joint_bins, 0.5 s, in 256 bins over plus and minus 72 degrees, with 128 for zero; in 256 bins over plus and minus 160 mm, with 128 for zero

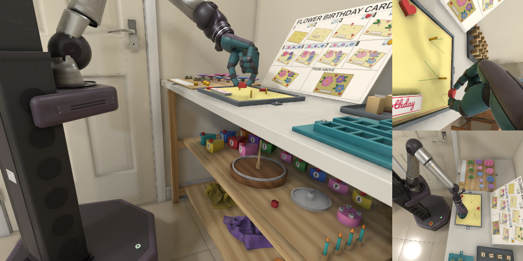R joints 26 28 -35 105 -49 26 48, 254 -479 835, -47 -19 -86, 32 -95 4, 10, tips 15 28 124, 15 62 125, 7 43 71, -10 41 63, -22 39 57. Torso joints 504. Base. Camera -352 -697 901, 81 50 -31, 52 -85 0

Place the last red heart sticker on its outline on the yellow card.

173 116 170 132 161 110 82 0 128 128 128 128 128 128 128 128 128 128 128 128 128 128 128 128 128 128 128
